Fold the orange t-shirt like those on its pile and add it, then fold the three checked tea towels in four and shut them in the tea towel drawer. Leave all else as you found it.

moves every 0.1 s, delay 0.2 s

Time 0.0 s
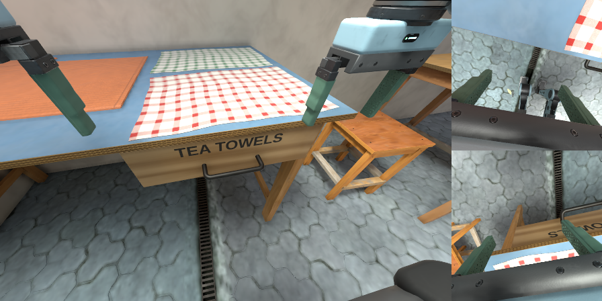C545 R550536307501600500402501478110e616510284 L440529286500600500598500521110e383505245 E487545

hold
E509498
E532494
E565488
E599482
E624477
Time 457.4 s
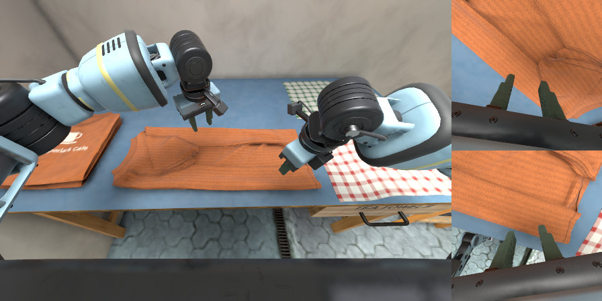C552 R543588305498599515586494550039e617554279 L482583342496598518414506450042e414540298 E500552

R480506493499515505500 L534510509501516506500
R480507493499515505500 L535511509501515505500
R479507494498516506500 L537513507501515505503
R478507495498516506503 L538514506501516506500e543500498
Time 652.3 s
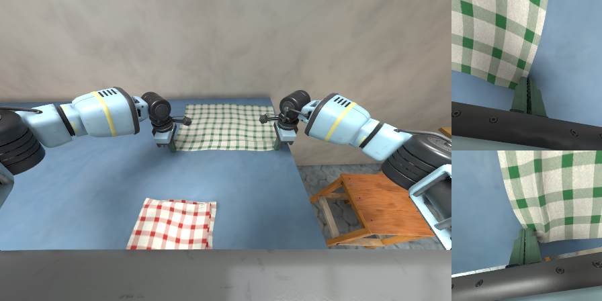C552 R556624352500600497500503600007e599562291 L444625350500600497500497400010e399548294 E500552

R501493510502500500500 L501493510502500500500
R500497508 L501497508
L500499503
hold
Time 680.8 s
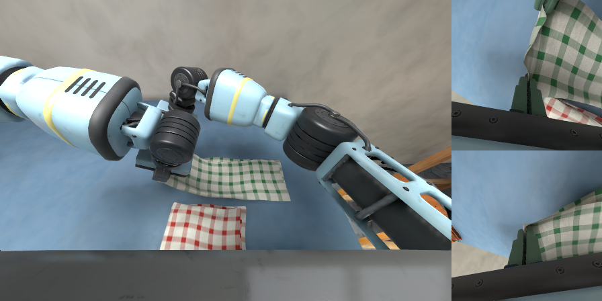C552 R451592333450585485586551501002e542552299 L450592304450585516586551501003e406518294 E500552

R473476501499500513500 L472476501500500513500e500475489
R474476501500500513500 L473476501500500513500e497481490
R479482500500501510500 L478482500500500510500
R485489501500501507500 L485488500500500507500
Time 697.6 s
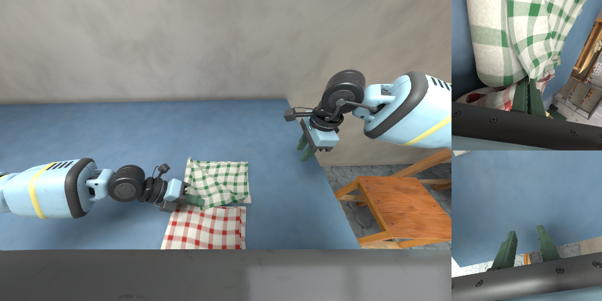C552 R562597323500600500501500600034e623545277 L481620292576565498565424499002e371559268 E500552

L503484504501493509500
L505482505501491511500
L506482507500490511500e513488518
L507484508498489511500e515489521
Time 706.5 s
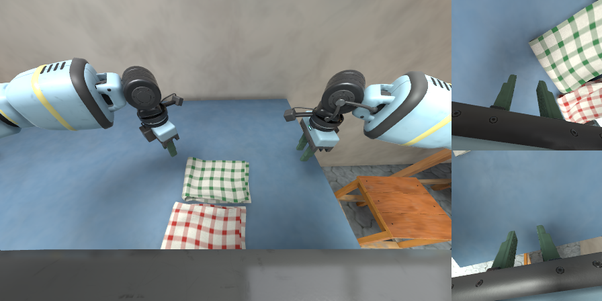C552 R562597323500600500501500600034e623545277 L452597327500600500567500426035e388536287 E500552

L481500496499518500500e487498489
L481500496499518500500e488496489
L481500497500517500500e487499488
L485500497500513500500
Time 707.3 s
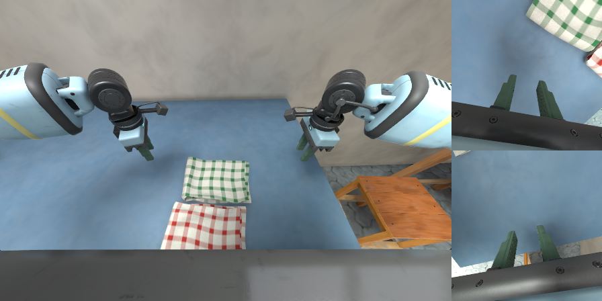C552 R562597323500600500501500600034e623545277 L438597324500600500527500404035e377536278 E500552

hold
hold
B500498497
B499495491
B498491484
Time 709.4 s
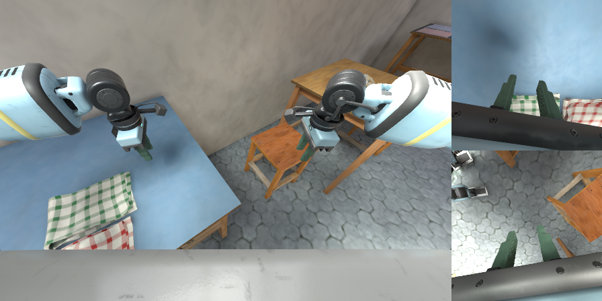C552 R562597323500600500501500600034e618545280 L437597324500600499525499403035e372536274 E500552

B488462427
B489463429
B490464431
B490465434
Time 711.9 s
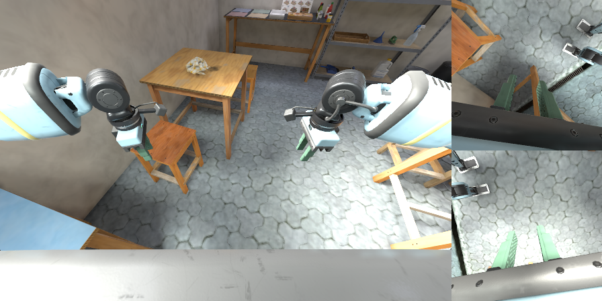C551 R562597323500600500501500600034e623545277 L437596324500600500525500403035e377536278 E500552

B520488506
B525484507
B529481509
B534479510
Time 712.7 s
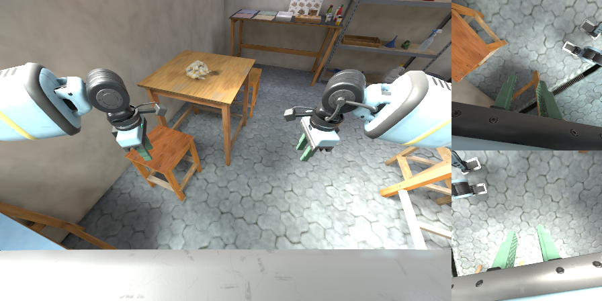C551 R562597323500600500501500600034e622545274 L437597324500600500525500403035e376536276 E500552

B553467516
B556466516
B558465516
B559463517
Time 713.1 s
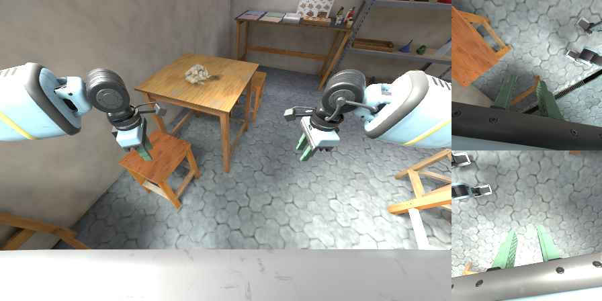C552 R562597323500600500501500600034e621545273 L437596324500600500525500403035e375536275 E500552

B561462518
B562462519
B563462519
B563461518
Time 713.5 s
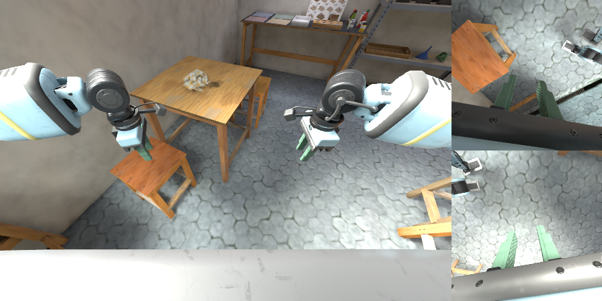C551 R562597323500600500501500600034e621545273 L437596324500600500525500403035e375536275 E500552

B563461518
B562462518
B560463518
B559464517
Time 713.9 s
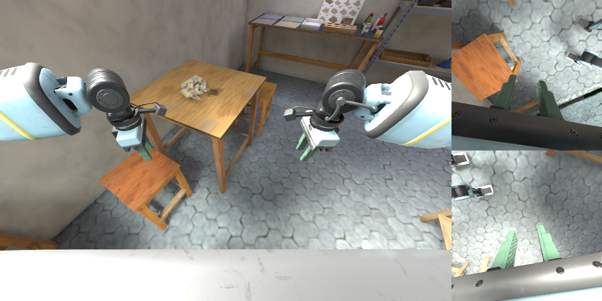C552 R562597323500600500501500600034e621545272 L437596324500600500525500403035e375536275 E500552

B557465516
B554467516
B551468515
B548470514
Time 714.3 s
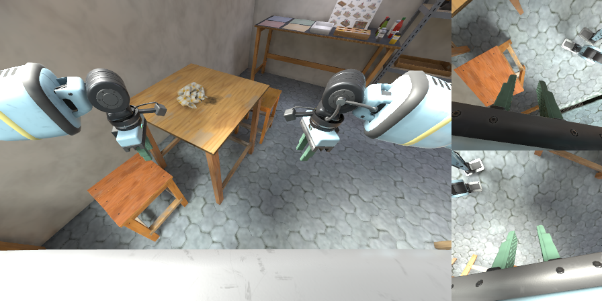C552 R562597323500600500501500600034e621545273 L437597324500600500525500403035e375536275 E500552

B544472513
B540475512
B536478511
B532481509
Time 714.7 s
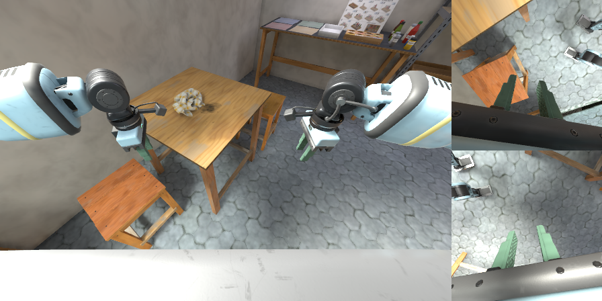C552 R562597323500600500501500600034e621545274 L437597324500600500525500403035e375536276 E500552

B527483508
B522486506
B517489505
B511493503
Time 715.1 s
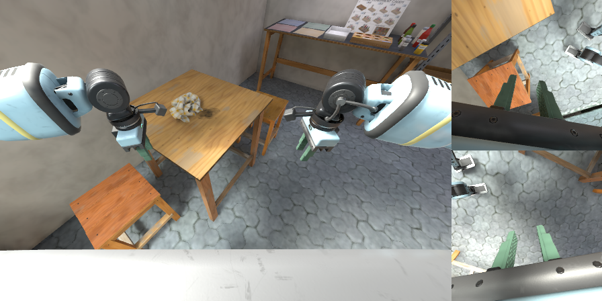C552 R562597323500600500501500600034e622545275 L437597324500600499525499403035e376536276 E500552

B506496502
hold
B502498503
B503495505
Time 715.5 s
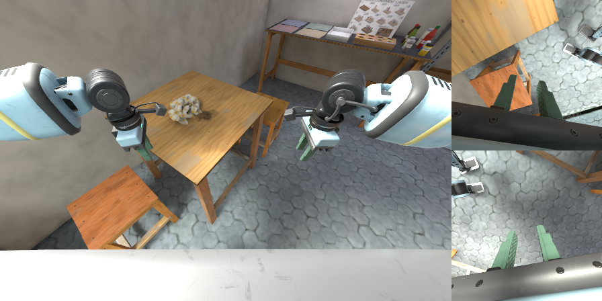C552 R562597323500600500501500600034e623545276 L437597324500600500525499403035e377536277 E500552

B506492508
B508489511
B510487514
B511485516
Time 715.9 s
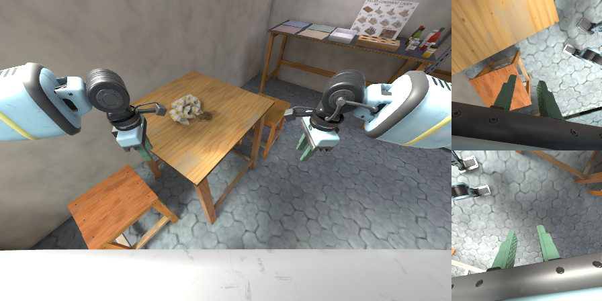C551 R562597323500600500501500600034e622545276 L437597324500600500525500403035e376536278 E500552

B513482519
B515480521
B517477524
B519475526
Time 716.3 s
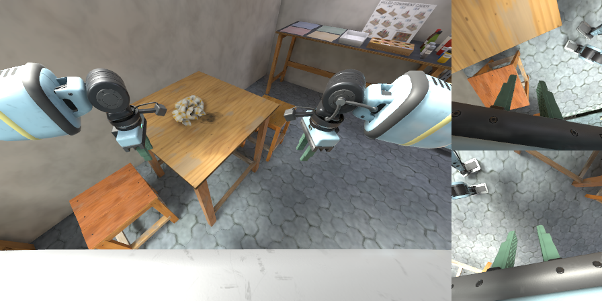C551 R562597323500600500501500600034e622545275 L437597324500600500525500403035e376536278 E500552

B520474528
B521472530
B523470533
B524468535
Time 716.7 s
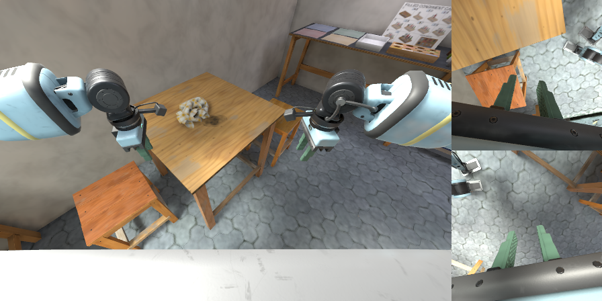C552 R562597323500600500501500600034e622545274 L437597324500600500525500403035e376536278 E500552

B526467536
B527465537
B527464538
B528463539
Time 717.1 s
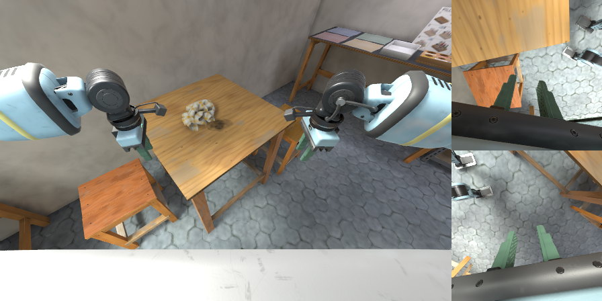C551 R562597323500600500501500600034e622545274 L437596324500600500525500403035e376536278 E500552

B529463541
B530462542
B530461542
B530461542
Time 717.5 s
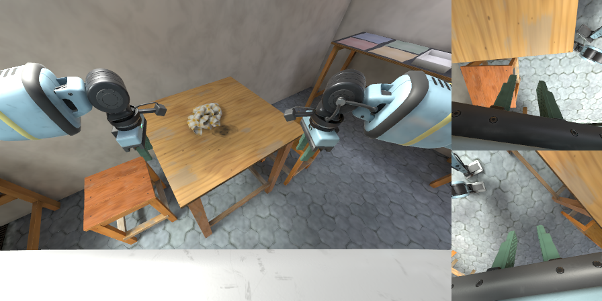C551 R562597323500600500501500600034e622545273 L437596324500600500525500403035e376536278 E500552

B530461542
B531460542
B531460542
B530461542
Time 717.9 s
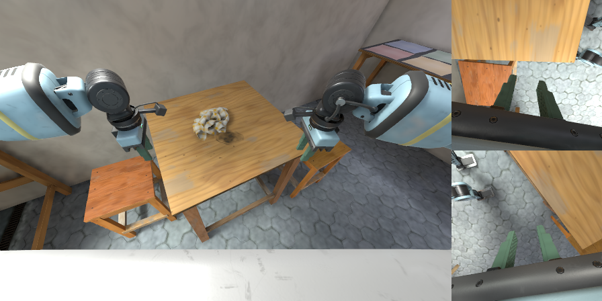C551 R562597323500600500501500600034e622545273 L437596324500600500525500403035e376536278 E500552

B529462542
B529463541
B528464539
B527465538
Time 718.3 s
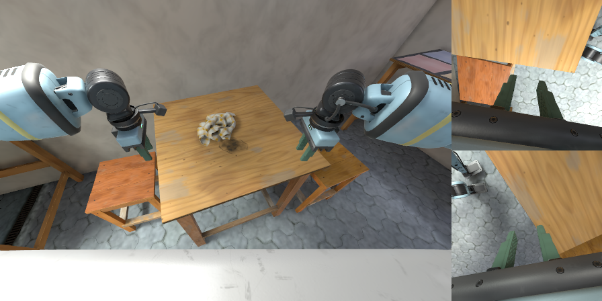C552 R562597323500600500501500600034e622545273 L437596324500600500525500403035e376536278 E500552

B527466537
B526467536
B524468534
B522470532
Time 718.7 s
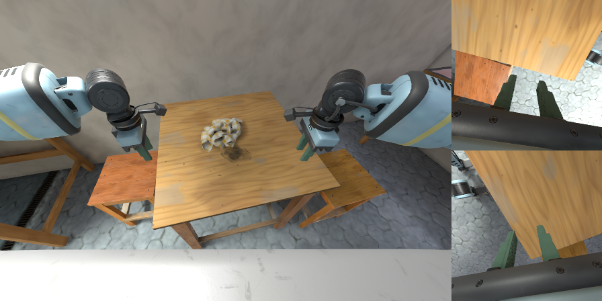C552 R562597323500600500501500600034e622545274 L437596324500600500525500403035e376536278 E500552

B521472530
B520474528
B518476526
B516478523
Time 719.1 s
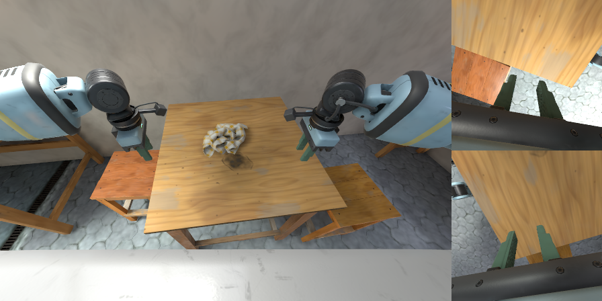C552 R562597323500600500501500600034e622545274 L437596324500600500525500403035e376536278 E500552

B514480521
B513482518
B511485516
B509488513
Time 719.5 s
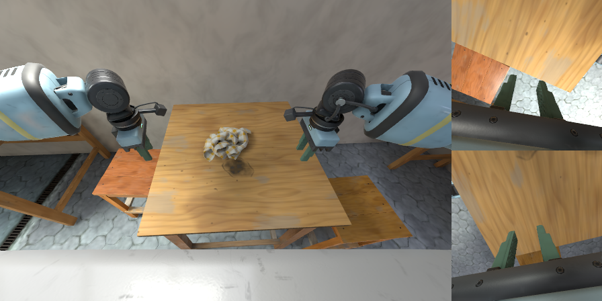C552 R562597323500600500501500600034e622545275 L437596324500600500525500403035e376536278 E500552

B507491510
B505493507
B503495505
hold
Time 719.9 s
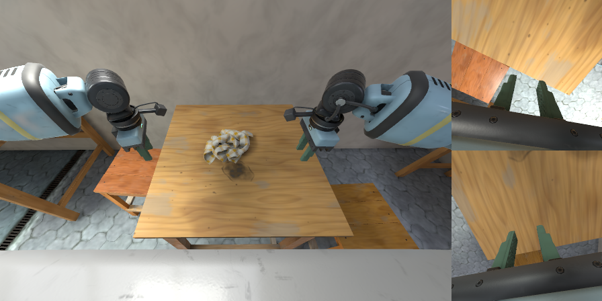C552 R562597323500600500501500600034e622545276 L437597324500600500525500403035e376536277 E500552

hold
hold
hold
hold
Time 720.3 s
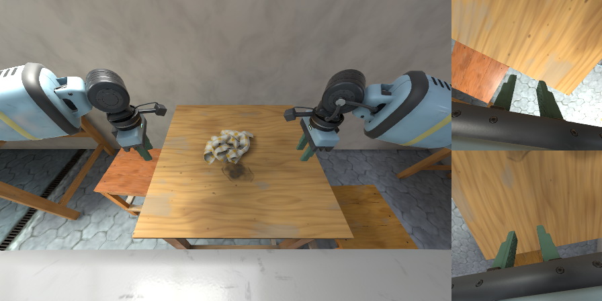C552 R562597323500600500501500600034e623545277 L437597324500600500525500403035e377536278 E500552

hold
L509504503500497500500
L520509507500493500500
L530514511500490500500
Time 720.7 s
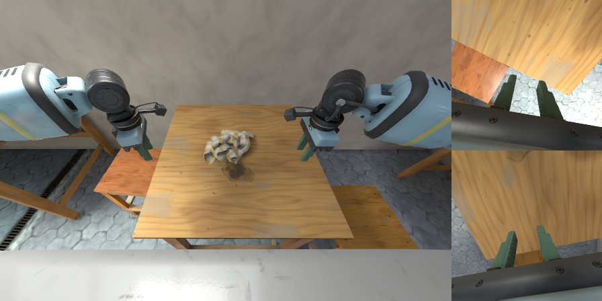C552 R562597323500600500501500600034e623545277 L438597324500600500526500403035e377536278 E500552

L536517514500488500500
L538520515501487500500
L538521515501486500500e534508523
L536522516500486500500e535508521
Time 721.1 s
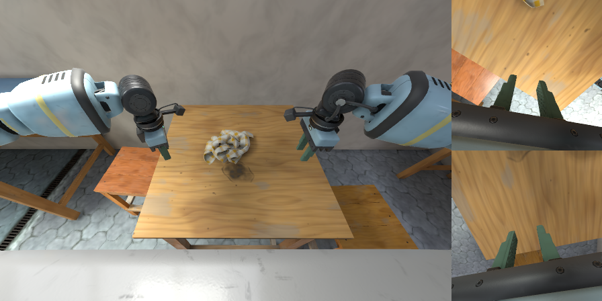C552 R562597323500600500501500600034e623545277 L451603329500600499541499409035e386539286 E500552

L535522517500486500500
L534524517501487500500
L534525517501488500500
L533526517501488500500
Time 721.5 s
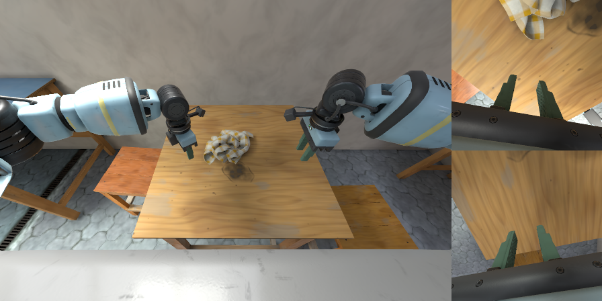C552 R562597323500600500501500600034e623545277 L466612336500600499559500419035e401543295 E500552

L531526516501488500500
L524522513500491499500
L515515510500494499500
L507507506501497500500
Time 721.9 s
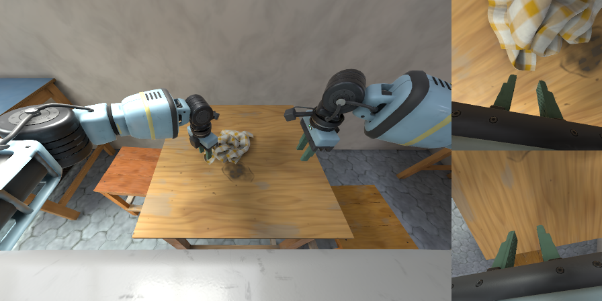C552 R562597323500600500501500600034e623545277 L480624343499600500572500431035e417551300 E500552

hold
hold
hold
L500500500
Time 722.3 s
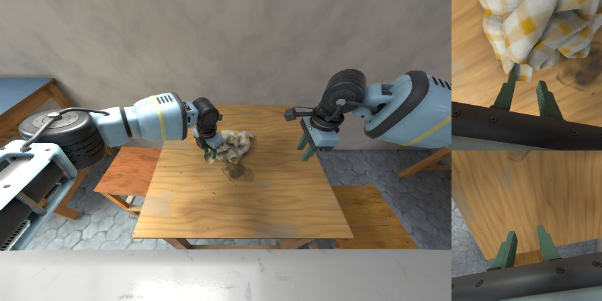C552 R562597323500600500501500600034e623545277 L483626345500600500575500434035e423554301 E500552

hold
L500500500500498500500
L500500499500494500500e500497500
L500501499500490500500
L500501500500486500500
L499502500500484500497
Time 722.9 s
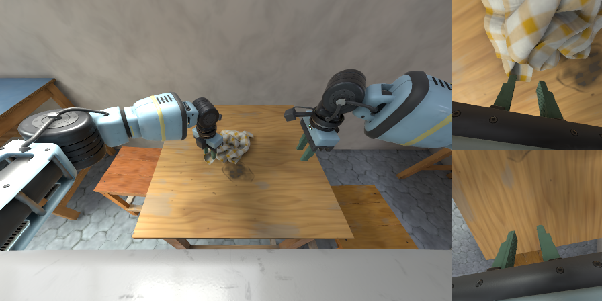C552 R562597323500600500501500600034e623545277 L483627345500600500577500437035e423553301 E500552

L499501500500483500500
L499502499500483499500
L499502499500484499500
L499502499500484500500e499499500
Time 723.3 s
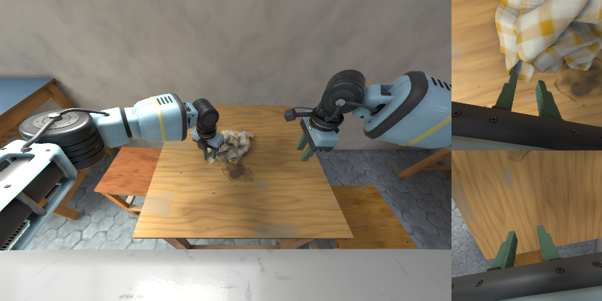C552 R562597323500600500501500600034e623545277 L483627345500600500590500456032e423554301 E500552

L499502500500483500500
L499502500500483500500
L499503500500483500500
L499503499500484500500
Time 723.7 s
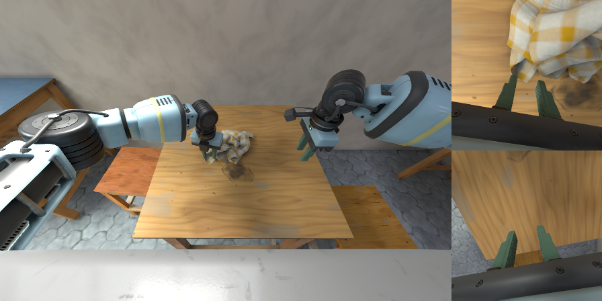C552 R562597323500600500501500600034e623545277 L482628345500600500598500479032e422554300 E500552

L499503499500484500500
L499504500500484500500
L499504500500483500500e500500500
L499504499500483500500e499499500
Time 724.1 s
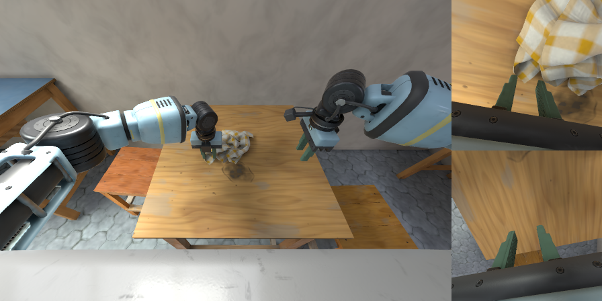C552 R562597323500600500501500600034e623545277 L482629344500600500600500504032e422556300 E500552

L499503499500484500500
L499504500500484500500
L499504500501483500500
L499505500501483500500
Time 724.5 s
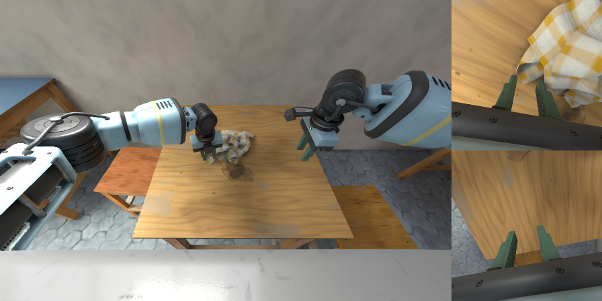C552 R562597323500600500501500600034e623545277 L481631344500600500596500528032e422556300 E500552

L499506500500484500500
L499507500500485500500
L500509499500488500500
L500510499500493499500
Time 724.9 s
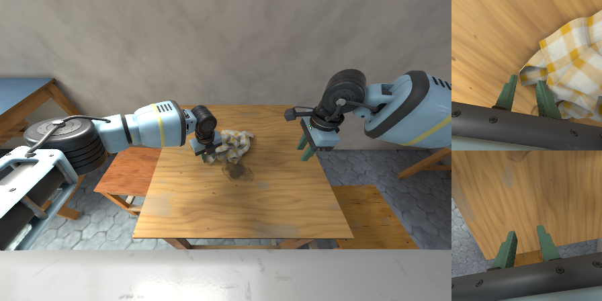C552 R562597323500600500501500600034e623545277 L481633344500600500586500551032e422558300 E500552

L500509500
L499506501
hold
hold
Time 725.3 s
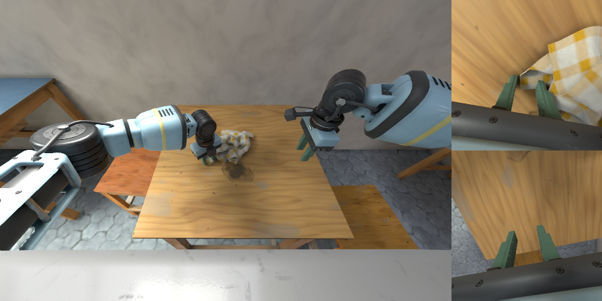C552 R562597323500600500501500600034e623545277 L481637344501600500579500561032e422560299 E500552

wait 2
L500502500
L501502500500500501492
L502502501
L503502502500500500489
L503502502
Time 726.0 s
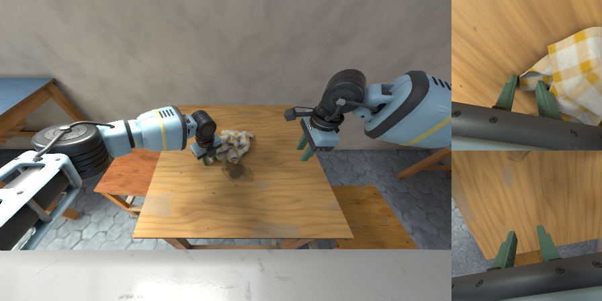C552 R562597323500600500501500600034e623545277 L481637344500600500579499561030e422561299 E500552

L502502501499500500492
L503502502
L503502502500500500494
L503502502500500500494
